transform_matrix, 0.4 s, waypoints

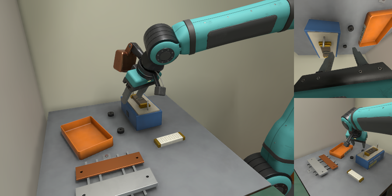R 563 13 128, 44 -32 -84, 61 79 1, 58. Camera 436 609 402, 12 -90 -42, -99 -13 0
matrix: -0.663 0.609 0.436 0.563 0.516 0.793 -0.323 0.013 -0.542 0.011 -0.840 0.128; gripper: 0.058

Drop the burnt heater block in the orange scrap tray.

matrix: -0.444 0.848 0.289 0.551 0.711 0.530 -0.462 -0.069 -0.545 0.000 -0.838 0.115
